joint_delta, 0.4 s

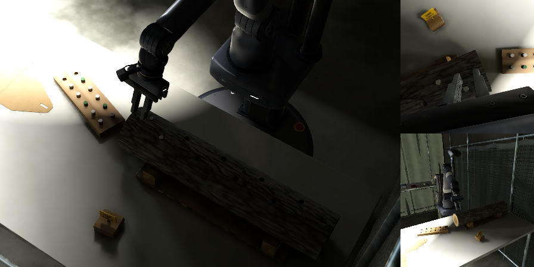R joints 9 24 82 2 53 -4, 567 -73 197, 35 -3 -94, -9 -100 -1, 24. Torso joints 429. Base. Camera 1346 561 1519, -50 -28 -82, -55 84 5

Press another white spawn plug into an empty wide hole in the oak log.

R605519497488485522500 B500500500
